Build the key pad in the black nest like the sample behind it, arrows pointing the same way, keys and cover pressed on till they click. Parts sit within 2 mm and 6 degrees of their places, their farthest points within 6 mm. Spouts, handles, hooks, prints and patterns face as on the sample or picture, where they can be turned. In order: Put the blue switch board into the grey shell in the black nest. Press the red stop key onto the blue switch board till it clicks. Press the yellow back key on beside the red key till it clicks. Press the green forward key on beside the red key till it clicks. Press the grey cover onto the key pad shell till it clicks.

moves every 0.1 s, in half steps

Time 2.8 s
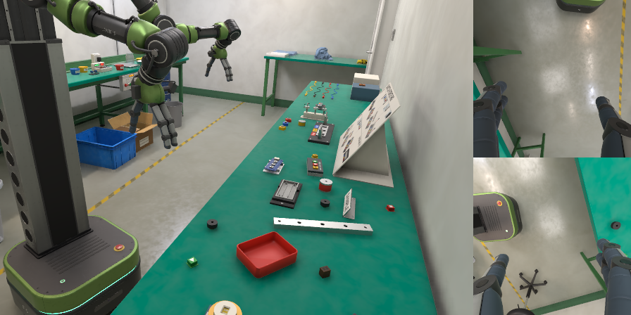C524 R444577449500600500581500441126t500425646i512574647m488574647e381493466 L476577671500600500419500559126t500575645i512426647m488426647e417520614

R494498500t500501500i500499500m500499500 L496498499t500499500i500501500m500501500
R494498500500528500500t500509500i500491500m500491500 L491502474500508500500t500491500i500509500m500509500
R494498500498572499500t500512500i500488500m500488500 L481506433500520500500t500488500i500512500m500512500
R494498500498610499500t500511500i500489500m500489500 L471512393500530500500t500489500i500511500m500511500
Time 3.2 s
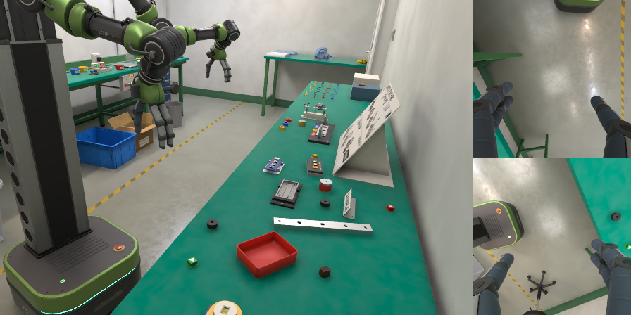C524 R444578449500600499566499425111t500435646i512563647m488563647e379496466 L475578665500600500423500564112t500565646i512436647m488436647e415522611

R493498499501630498500t500510499i500490499m500490499 L462514370500538500500t500489500i500511500m500511500
R480500523502606494500t500511500i500489500m500489500 L458516361500540500500t500489500i500511500m500511500
R462506560499562489500t500511500i500489500m500489500 L460518360500542500500t500489500i500511500m500511500
R443512596496518486500t500512500i500488500m500488500 L461520361498542499500t500489500i500511500m500511500
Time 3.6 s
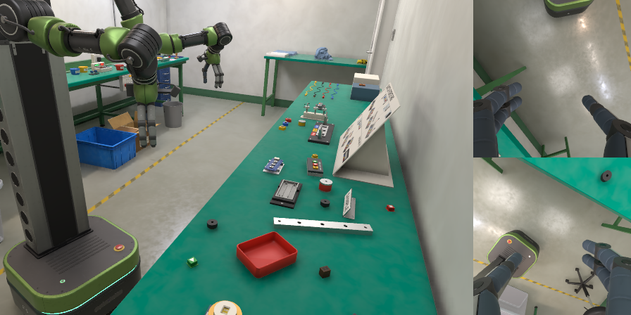C524 R441578454503600498519498402086t500448646i512551647m488551647e365513469 L469581642500600501439499579087t500553646i512449647m488449647e402532597

R434516617496494486500t500511500i500489500m500489500 L461520361498542499500t500489500i500511500m500511500
R431518623496486489500t500511500i500489500m500489500 L461518361498540499500t500489500i500511500m500511500
R431518623499484492500t500511500i500488500m500488500 L460518360500540500500t500489500i500511500m500511500
R430520622500482494500t500512500i500488500m500488500 L461518358499542502500t500489500i500512500m500512500
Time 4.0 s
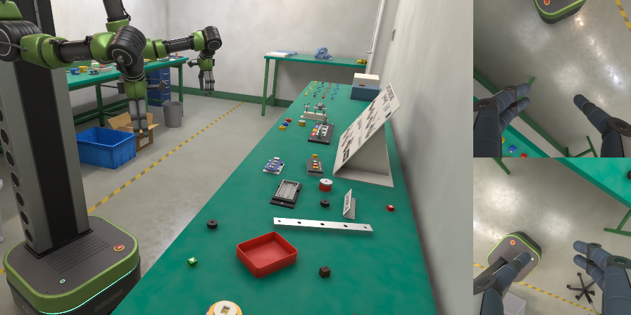C524 R431581474510599497525494403059t500461646i512537647m488537647e348527481 L463584620500600501459499591061t500539646i512462647m488462647e387537587

R430520622501482496500t500512500i500488500m500488500 L461518358499542502500t500488500i500512500m500512500
R431520623502482501500t500512500i500488500m500488500 L461518358497542500500t500488500i500512500m500512500
R434520623502482504500t500513500i500487500m500487500 L461518361498540499500t500487500i500513500m500513500
R434520623502482507500t500505499i500496499m500496499 L461518361498540499500t500494500i500505500m500505500
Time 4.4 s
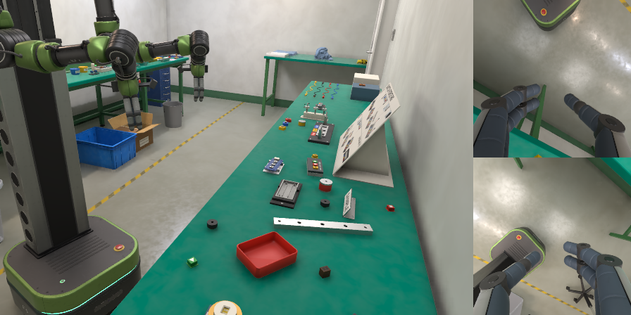C524 R420585494509600498535495406030t500476646i512523647m488523647e336533489 L457587596500600501482499598032t500525646i512476647m488476647e376538583

R432520621503484508500t500514495i500489497m500489497 L463518360498542499500t500490497i500508498m500508498
R432520621504484511500t500504499i500497499m500497499 L461518361497540500500t500495500i500505500m500505500
R434520623502484513500t500512497i500490498m500490498 L463518365497540500500t500491497i500507498m500507498
R434518623501482511500t500497502i500501501m500501501 L469514395499530502500t500484494i500513496m500513496
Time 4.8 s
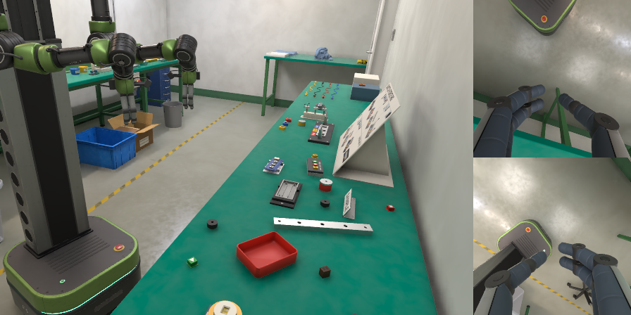C524 R409588514504600499544498410013t500485643i512516645m488516645e329535494 L452590574501600501505499600017t500516644i512483646m488483646e369538584

R433520624501482508500t500504499i500496499m500496499 L481508436t500497499i500503499m500503499
R435518621500482506500t500494503i500503502m500503502 L491504474497508500500t500506503i500497502m500497502
R435518615502484504500
R449514590502488501500
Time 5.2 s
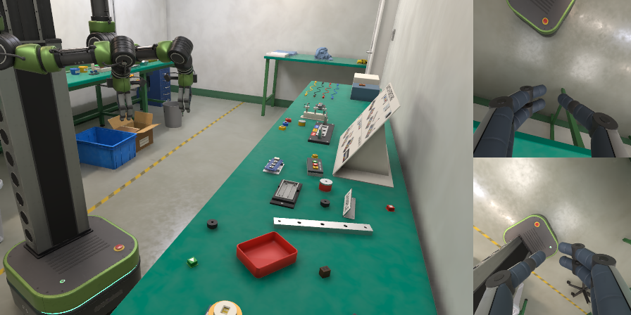C524 R400591531500600499551499414018t500482645i512517646m488517646e324536498 L450591568500600500510500599017t500517645i512483646m488483646e369538584

R467508554t500498500 L498498499500500500500
Ri500501500m500501500 L498498499
R495500506
hold
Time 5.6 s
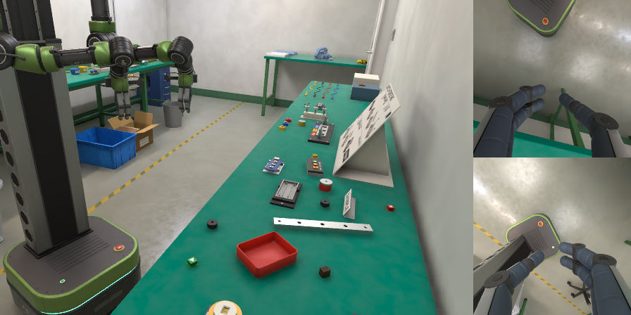C524 R396592538500600499554499416022t500480645i512519647m488519647e322537499 L450591568500600500510500599020t500519646i512482647m488482647e369538584

hold
hold
hold
R494498500 L496498502
hold
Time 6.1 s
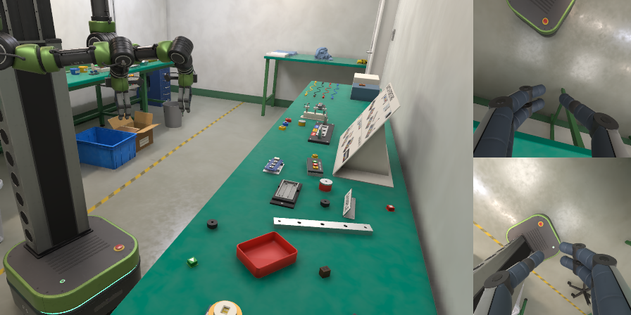C524 R396592538500600500554500416022t500480645i512519647m488519647e322537499 L450591568500600500510500599020t500519646i512482647m488482647e369538584

hold
L496496499
hold
L497498500
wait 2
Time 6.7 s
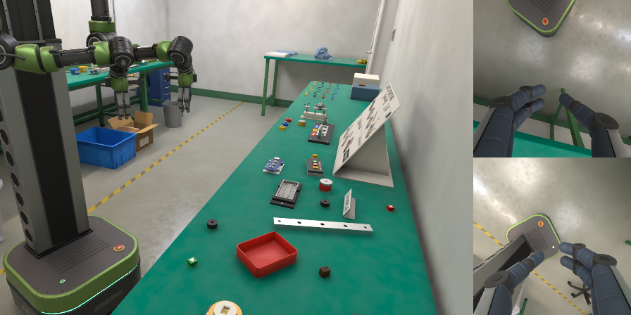C524 R396592538500600500554500416022t500480645i512519647m488519647e322537499 L450591568500600500510500599020t500519646i512482647m488482647e369538584

B503500502
B508499504
B514498507
B519497510
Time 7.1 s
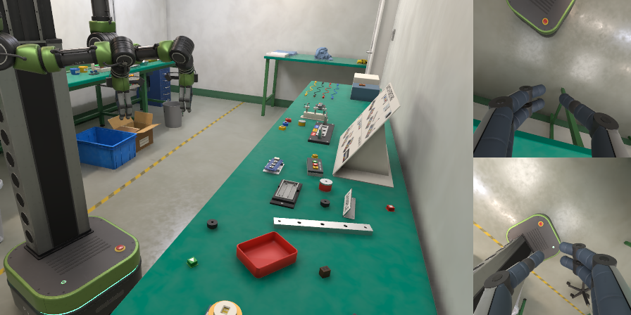C524 R398592538501600499555499416022t500480645i512519647m488519647e325537497 L452591568500600500509500600020t500519646i512482647m488482647e371538583

B525496513
B530495515
B534495518
B538495521
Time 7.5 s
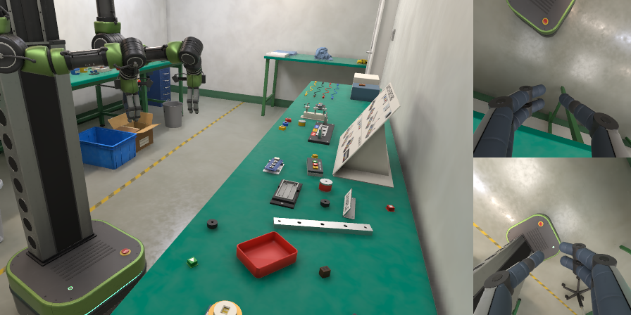C524 R406592533500600500558499419022t500480645i512519647m488519647e336537488 L459591565500600500506500600020t500519646i512482647m488482647e378538576

B543494523
B547493525
B551493526
B554493528
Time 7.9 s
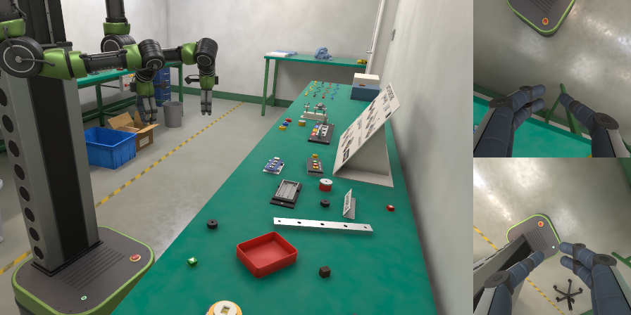C524 R423592525500600500564499424022t500480645i512519647m488519647e355537476 L473591562500600500497500600020t500519646i512482647m488482647e391538566

B557492530
B560492532
B562492532
B563492533
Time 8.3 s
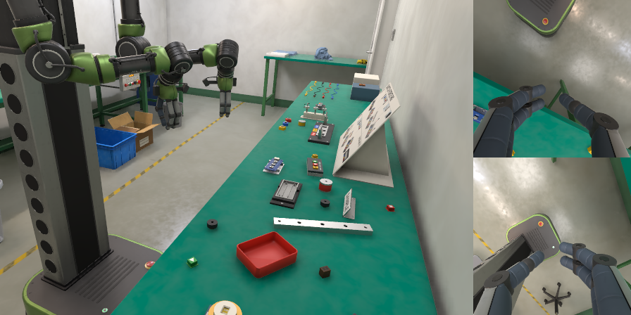C524 R441592518500600500570500429022t500480645i512519647m488519647e381537462 L488591558500600500489500599020t500519646i512482647m488482647e408538555

B564492534
B565492534
B566492534
B565491534
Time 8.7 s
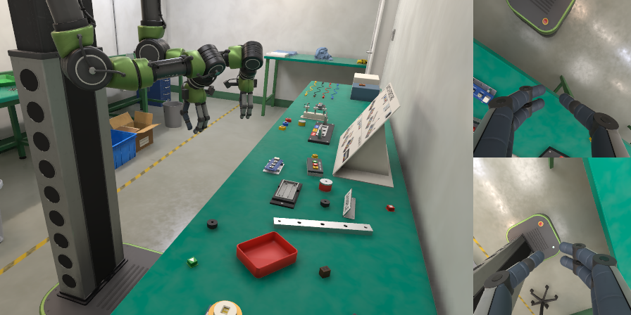C524 R468592510500600500578500437022t500480645i512519647m488519647e411537450 L510591556500600500478500598020t500519646i512482647m488482647e428538545

B564491534
B563492534
B562492533
B560492531
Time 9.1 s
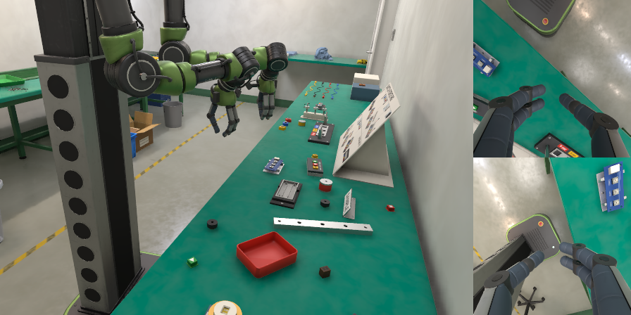C524 R491592507500600500584500446022t500480645i512519647m488519647e441537441 L529591557500600500468500595020t500519646i512482647m488482647e448538537

B557493530
B554493528
B551493527
B547493525
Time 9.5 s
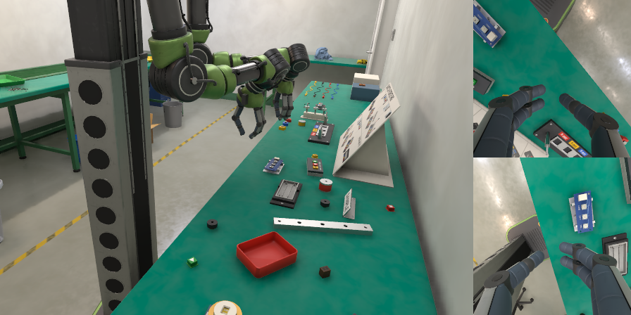C524 R510592506500600500588500452022t500480645i512519647m488519647e467537435 L544591558500600500461500592020t500519646i512482647m488482647e466538532

B543494523
B539495520
B534495518
B529496516
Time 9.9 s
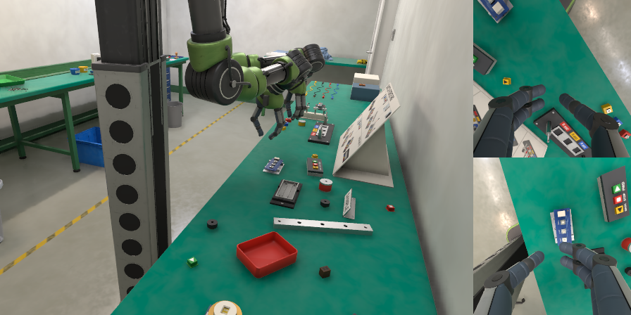C524 R527592506500600500591500459022t500480645i512519647m488519647e487537433 L557591561500600500455500589020t500519646i512482647m488482647e479538530

B524496513
B519497510
B514498507
B509499504
